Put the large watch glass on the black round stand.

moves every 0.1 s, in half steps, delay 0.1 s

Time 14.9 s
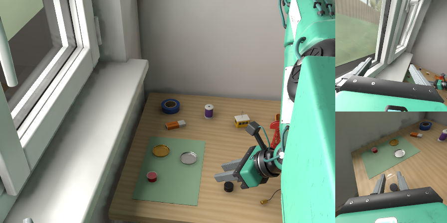C537 R526689431433562540552500586033e575585469 L436606326471507596595493529110e471624185

hold
hold
R514504493
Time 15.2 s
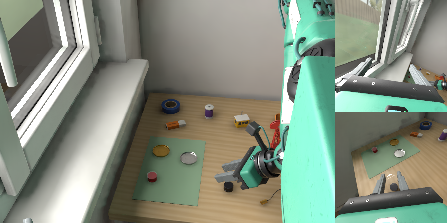C537 R526689431433562540552500586033e575585469 L436606326471507596595493529110e471624185

R527510486500502500500
R523516488
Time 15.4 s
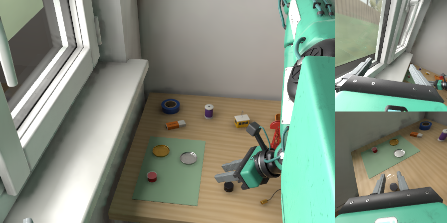C537 R527690430433562540552500586033e575586469 L436606326471507596595493529110e471624185

R511520492
R504520495
